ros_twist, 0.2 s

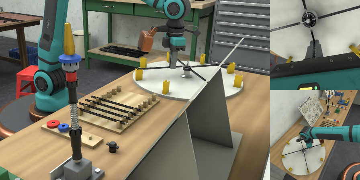R 670 230 56, 0 -1 -100, 88 -48 0, 4. Camera 1351 -613 403, -67 63 -39, 68 73 2

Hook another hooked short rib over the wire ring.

twist: {linear: {x: 0.001, y: -0.001, z: -0.013}, angular: {x: 0.00, y: 0.00, z: 0.00}}
gripper: {position: 0.004}
